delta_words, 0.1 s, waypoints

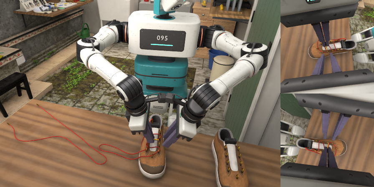R 45 580 592, 28 94 18, -12 22 -97, 4. L 105 579 583, -33 91 25, 13 -22 97, 24. Base. Camera 695, 1 54 84, 100 -1 0

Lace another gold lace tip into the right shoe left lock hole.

R right 2 down 8 away 6 tipaway 2 ccw 2 tipleft 9 close 4 L right 6 down 10 away 6 tipaway 2 ccw 2 tipleft 5 B500500499
